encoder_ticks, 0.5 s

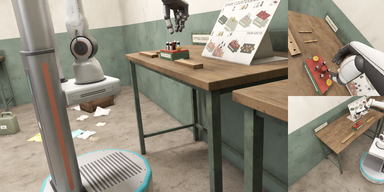R joints 37 -8 114 22 62 -86, 513 -185 1020, 6 0 -100, 97 24 6, 41, tips 21 35 177, 33 97 178, 9 98 177, -14 58 93, -30 56 84. Torso joints 400. Base. Camera -375 -1227 1058, 50 82 -28, 83 -55 -11
2470,1952,3345,2296,2750,1071,41,21,35,177,33,97,178,9,98,177,-14,58,93,-30,56,84,400,0,0,2048

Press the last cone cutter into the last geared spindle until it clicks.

2505,1847,3369,2237,2857,1066,41,22,35,177,33,97,178,9,98,177,-14,58,93,-30,56,83,400,0,0,2048
